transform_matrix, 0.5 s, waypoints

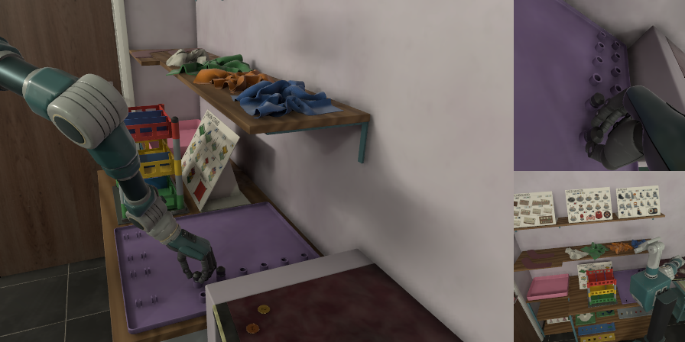R 407 -430 43, 1 0 -100, 81 -59 1, 19, tips 15 28 124, 21 62 125, 4 62 126, -12 57 122, -28 58 110. Base. Camera -66 -1144 679, 64 67 -38, 73 -69 1
matrix: 0.590 0.807 0.015 0.407 0.808 -0.590 -0.001 -0.430 0.008 0.012 -1.000 0.043; gripper: 0.019; thumb: 0.015 0.028 0.124; index: 0.021 0.062 0.125; middle: 0.004 0.062 0.126; ring: -0.012 0.057 0.122; little: -0.028 0.058 0.110
base: 0.000 0.000 0.000

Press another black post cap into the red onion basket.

matrix: 0.590 0.807 0.016 0.406 0.807 -0.590 0.000 -0.430 0.009 0.013 -1.000 0.083; gripper: 0.002; thumb: 0.016 0.042 0.121; index: 0.021 0.054 0.123; middle: 0.004 0.059 0.124
